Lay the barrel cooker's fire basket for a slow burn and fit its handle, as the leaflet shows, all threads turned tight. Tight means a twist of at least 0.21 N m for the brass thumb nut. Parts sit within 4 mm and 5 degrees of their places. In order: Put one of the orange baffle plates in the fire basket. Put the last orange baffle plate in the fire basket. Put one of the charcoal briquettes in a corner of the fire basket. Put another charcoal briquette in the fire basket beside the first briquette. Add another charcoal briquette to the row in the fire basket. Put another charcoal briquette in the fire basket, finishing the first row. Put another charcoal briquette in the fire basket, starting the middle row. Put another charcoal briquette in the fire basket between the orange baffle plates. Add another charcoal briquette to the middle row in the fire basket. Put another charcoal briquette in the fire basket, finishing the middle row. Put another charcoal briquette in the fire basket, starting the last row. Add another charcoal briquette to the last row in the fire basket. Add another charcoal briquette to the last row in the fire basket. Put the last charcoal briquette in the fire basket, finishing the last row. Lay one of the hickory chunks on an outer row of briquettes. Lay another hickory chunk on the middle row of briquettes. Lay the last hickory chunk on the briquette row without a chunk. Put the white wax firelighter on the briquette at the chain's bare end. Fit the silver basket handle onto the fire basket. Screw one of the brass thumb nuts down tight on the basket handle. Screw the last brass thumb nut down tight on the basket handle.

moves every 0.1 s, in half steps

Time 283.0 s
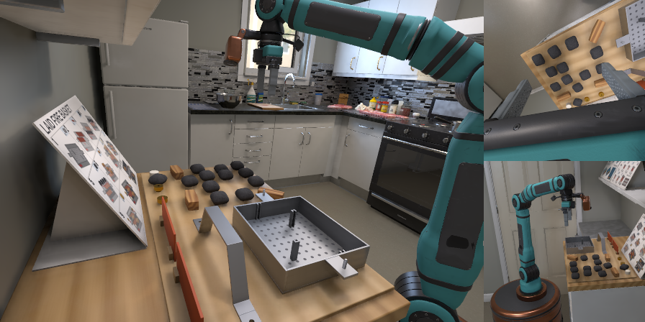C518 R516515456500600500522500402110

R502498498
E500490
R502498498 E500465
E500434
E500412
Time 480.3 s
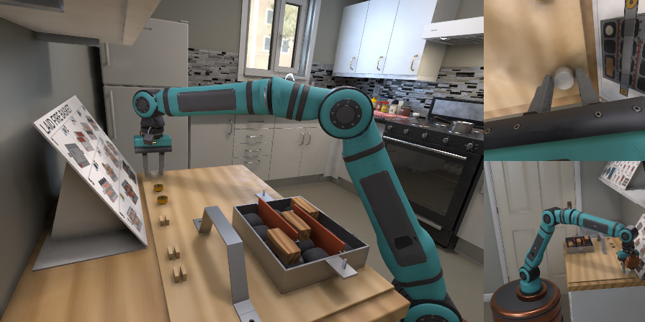C518 R430587451499600500409500458034

R503496499500500500497
R503496499500500500497
R503498499500500500497
R503496499500500500497
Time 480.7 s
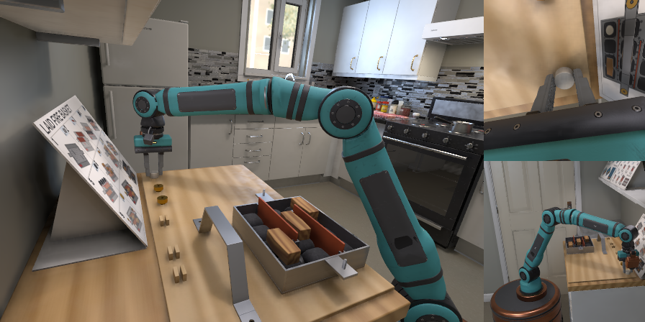C518 R430587451500600500409500458029

R503496499500500500497
hold
R501496498500500500497
R501496498500500500497
R501498498500500500497
R503498499500500500497
R503496499502500501497
R503496499502500501497
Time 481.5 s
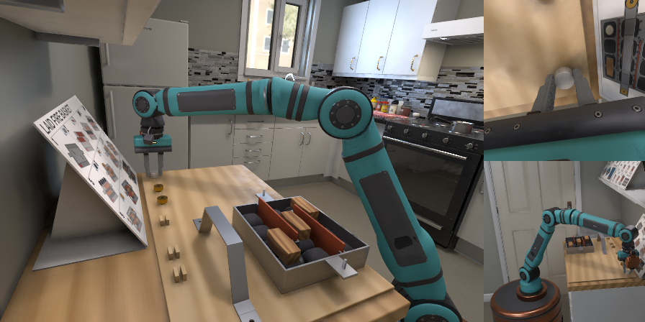C518 R430587451500600500409500458028

R503496499500500500497
R503492499500500500497
R503468499500500500497
R503434497500500500497
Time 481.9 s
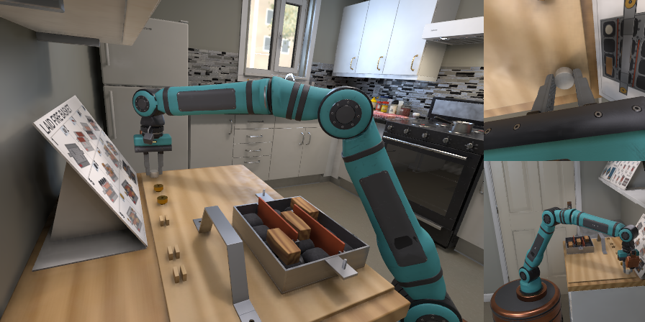C518 R430586451500600500409500458028

R514390489500500500497
R533364476
R569380450
R607414426
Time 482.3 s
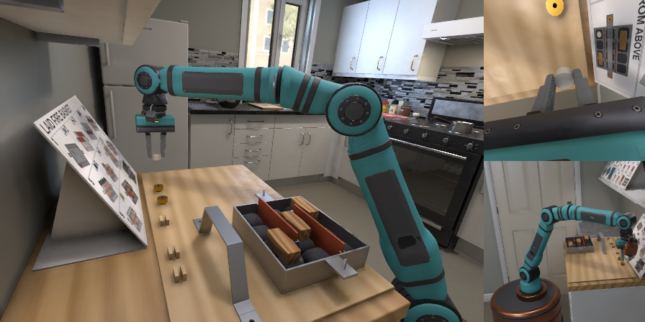C518 R435568447500600500409500458028

R636454406
R649478395500500500497
R656492391500500500497
R656498389500500500497
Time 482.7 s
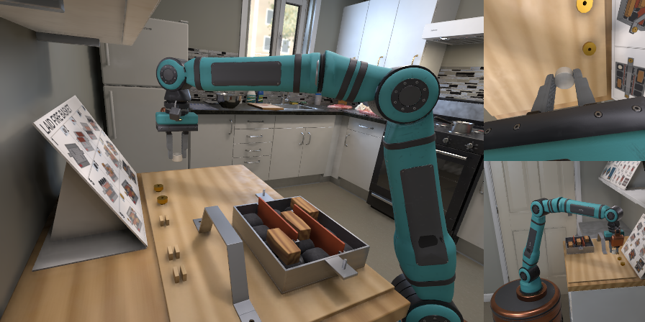C518 R457564432500600501409500458028

R659500388500498500497
R659500388500500500497
R659500388
R659500389498500499500
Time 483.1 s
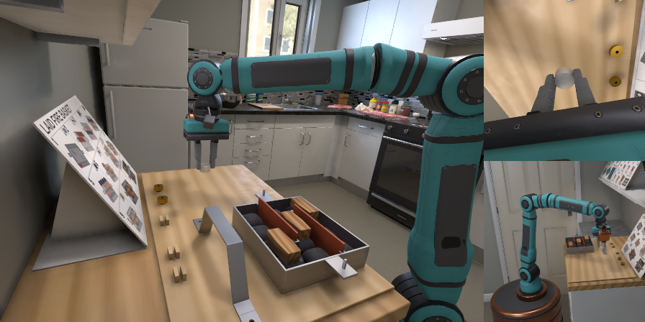C518 R477564417499600501409500458028

R658500390
R656500389
R657500389
R658500388
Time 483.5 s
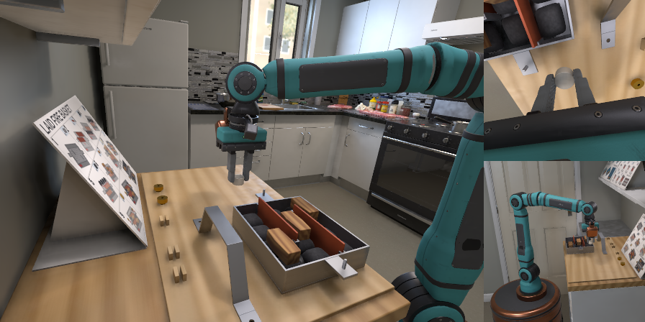C518 R503565399499600501409499458028

R657500388
R659500390
R659498390
R659498390
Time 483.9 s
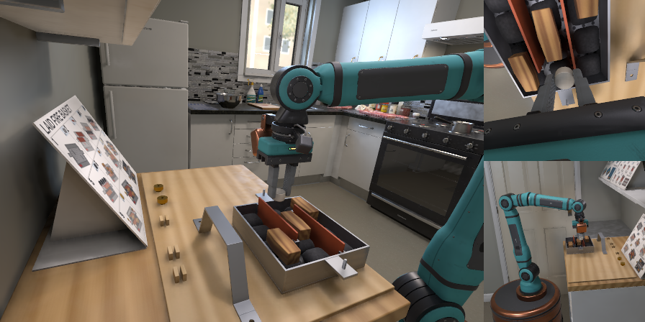C518 R524565384499600501409500458028

R657498389
R653500392
R636504406
R610506423
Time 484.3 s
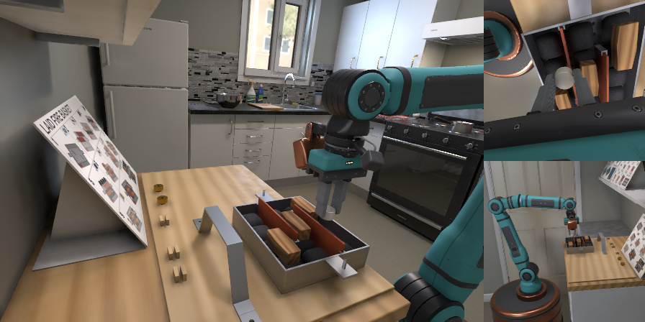C518 R547565368499600501409499458028

R574506450
hold
hold
hold
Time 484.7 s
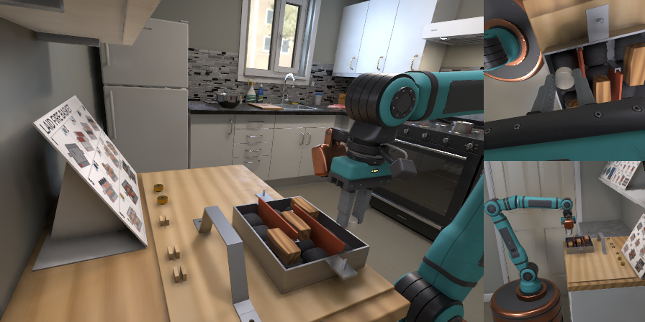C518 R556567362500600500409500458028

hold
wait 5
R500520500500500500508
R500540500
R500558500
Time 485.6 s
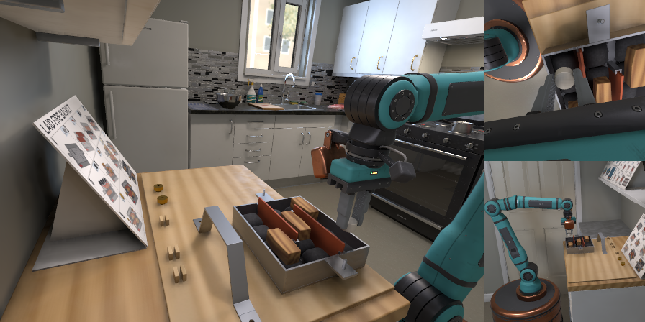C518 R555569362500600500409500458029

R500562500
R501550498
R501532498500500500500
hold
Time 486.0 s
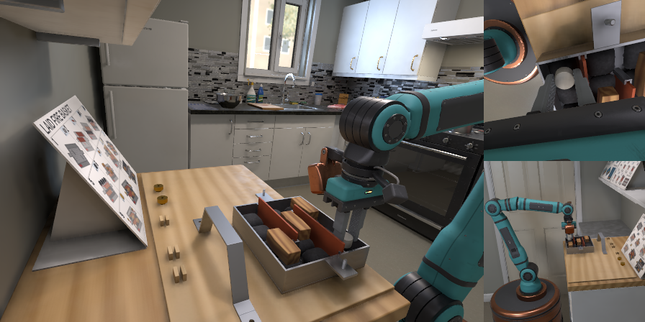C518 R555577362500600500409500458029

R502504501
hold
hold
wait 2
R502498501500500500510
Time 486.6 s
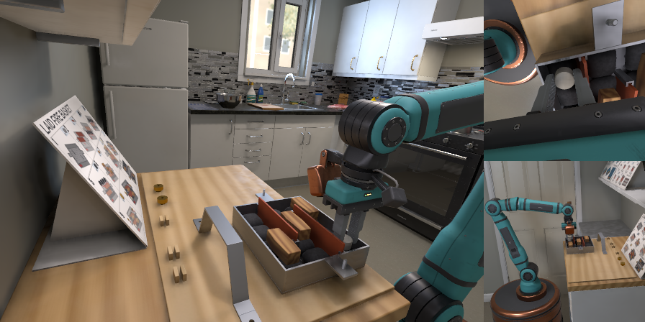C518 R555578362500600500409500458029

R502500501500500500504
hold
hold
hold
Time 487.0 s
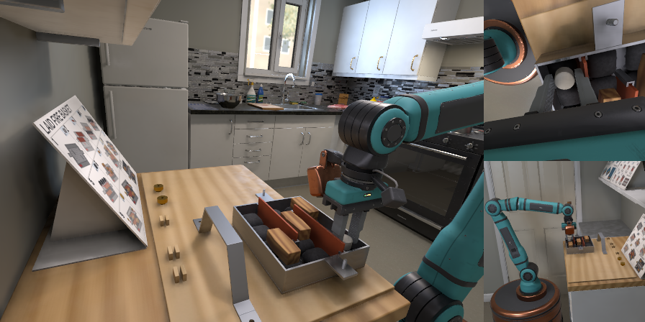C518 R555578362500600500409500458033

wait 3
R502470501
R500440500
R494400499
R479378497
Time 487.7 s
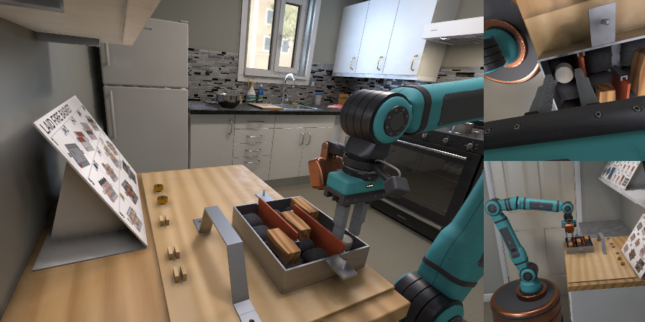C518 R555572362500600500409500458033

R437398493
R393438488500500500511
R355480484
R334504483
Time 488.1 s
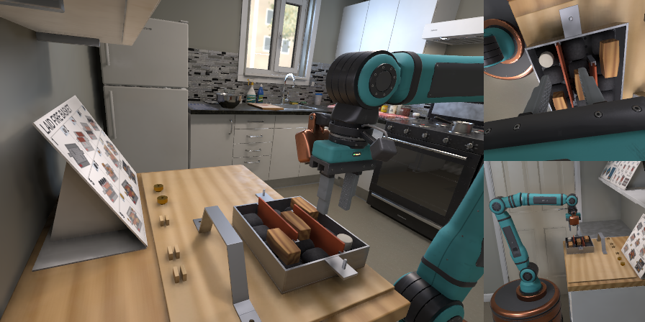C518 R543559360500600500409500458044

R328514482
R327516484
R328516482
R331516484
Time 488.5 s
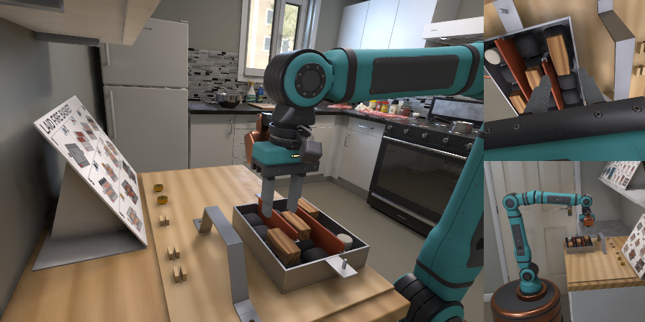C518 R520561358501600500409501458044

R350516486
R375514489
R419508493
hold
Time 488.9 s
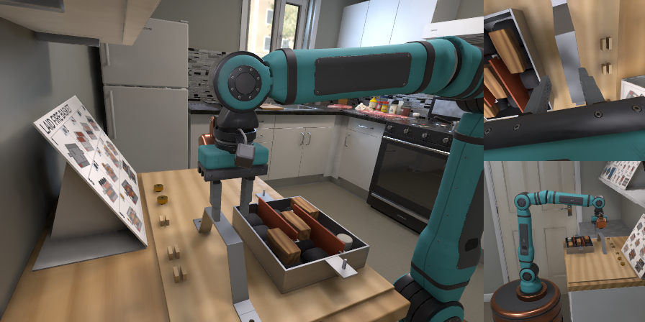C518 R496564356501600500409501458044

hold
hold
hold
hold
R500520500
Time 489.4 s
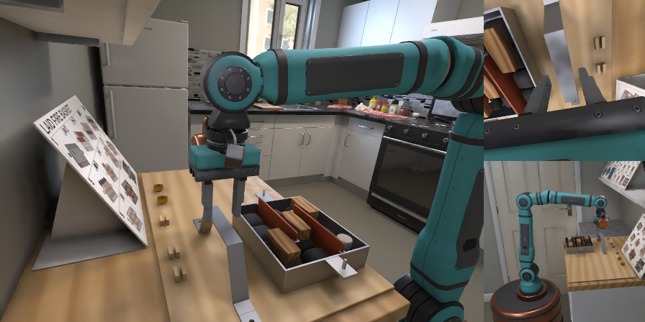C518 R494564355500600500409500458044

R500540500
R500544500
R500532500
R502516501
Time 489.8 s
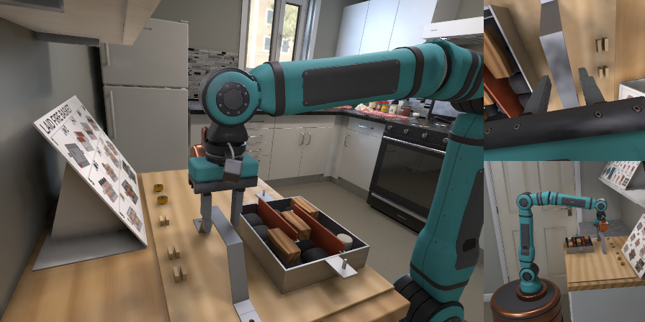C518 R494569355500600500409500458044

hold
hold
R502498501500498500460
R502498501500498500460
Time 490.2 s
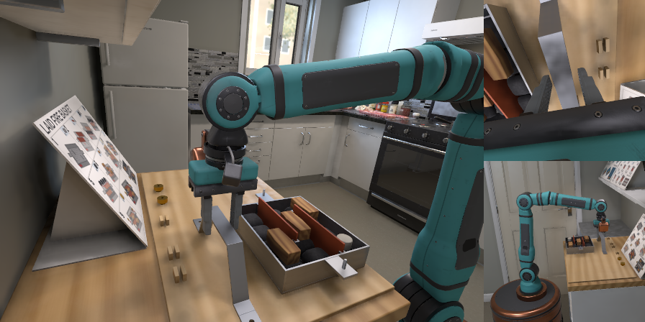C518 R494571355500600500409500458031

R502498501500500500469
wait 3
R503472499
R503444499
R506402501
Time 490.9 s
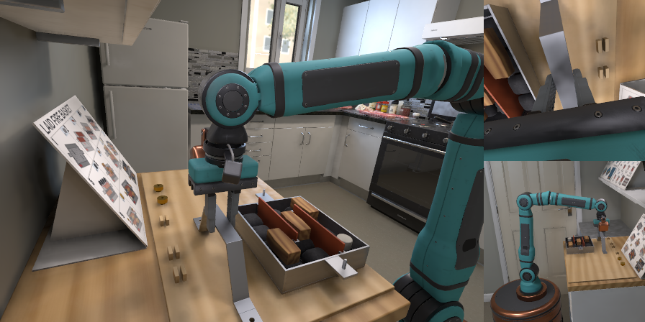C518 R494570355500600500409500458027

R515374507
R549384523
R587414540
R623452557
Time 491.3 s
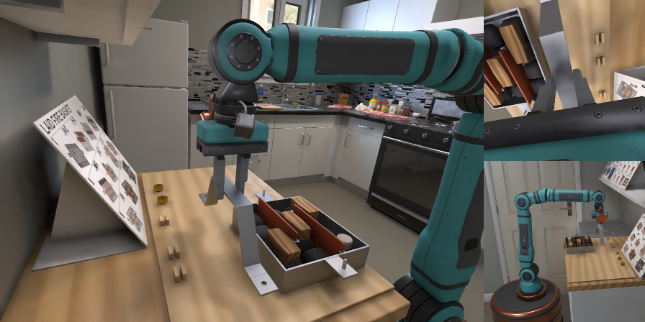C518 R499552358500600500409500458027

R643478567
R649492569
R645500567
R625506558
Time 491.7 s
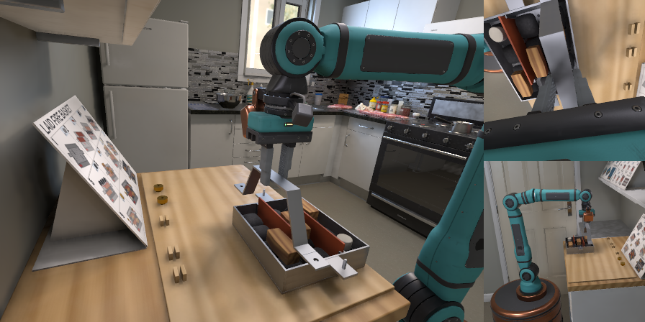C518 R520550367500600500409500458027

R599512544
R563512529
hold
hold
